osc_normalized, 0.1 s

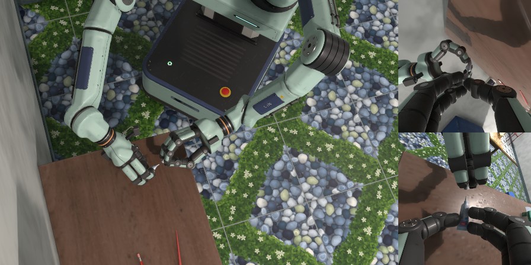R 787 98 50, -2 71 -71, 63 56 54, 11, tips 0 -19 159, 15 15 160, -15 15 160. L 729 138 88, 86 -50 -13, 28 65 -71, 0, tips 0 9 175, 15 -10 178, -15 -6 176. Camera 1222 328 1697, -35 -9 -93, -46 88 9

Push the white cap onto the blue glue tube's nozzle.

[0.000, 0.000, 0.000, 0.000, 0.000, 0.000, 1.00, 0.000, 0.000, 0.000, 0.000, 0.000, 0.000, 0.000, 0.000, 0.000, 0.013, -0.001, -0.006, -0.020, 0.004, -0.042, 1.00, 0.000, 0.000, 0.000, 0.000, 0.000, 0.000, 0.000, 0.000, 0.000]
